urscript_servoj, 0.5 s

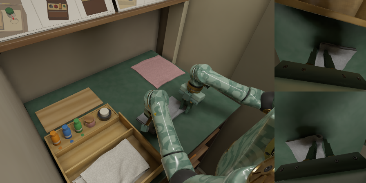R joints 17 16 -22 97 71 -121 -23, 409 -172 823, 1 19 -98, -100 2 0, 24. L joints 21 -6 -28 84 53 -120 -20, 414 16 823, 0 -19 -98, 100 -2 0, 24. Torso joints 402. Base. Camera 135 416 1495, 53 -50 -69, -66 -75 4
servoj([0.2990, 0.2749, -0.3839, 1.6843, 1.2344, -2.1054, -0.3947]) # right
rq_move(200) # right
servoj([0.3697, -0.1107, -0.4856, 1.4720, 0.9206, -2.0867, -0.3490]) # left
rq_move(200) # left
set_torso([0.402])
set_base([0.000, 0.000, 0.0000])

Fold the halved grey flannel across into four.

servoj([0.3989, 0.2673, -0.4590, 1.7470, 1.4042, -2.3280, -0.3112]) # right
servoj([0.4085, -0.0753, -0.4076, 1.6344, 1.1476, -2.3700, -0.4173]) # left
set_base([0.000, 0.000, 0.0005])
